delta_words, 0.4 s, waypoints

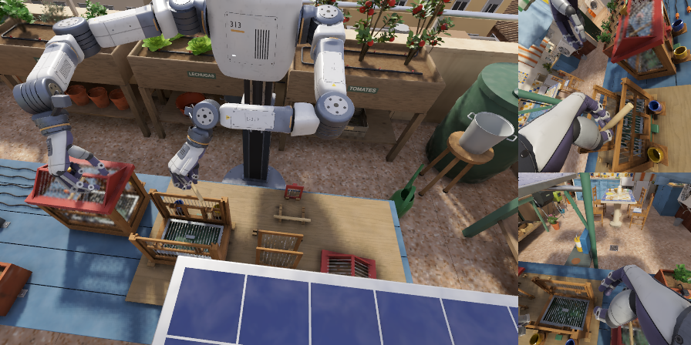R -399 554 373, 56 83 -5, -29 14 -95, 29, tips 15 25 125, 24 69 126, 6 69 125, -10 40 66, -21 39 59. L -187 641 425, 14 97 -18, 82 -1 57, 7, tips 15 -35 124, 23 -56 126, 7 -57 125, -10 -42 56, -22 -42 51. Base. Camera 923, 2 81 59, 100 -3 0

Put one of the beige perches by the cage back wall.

R right 0 open 1t500500500i500500499m500500500r500500500l500500500 L left 78 down 29 near 72 cw 10 tipleft 1 close 7t502486495i499508498m499506497r500500500l500500500 B500500500
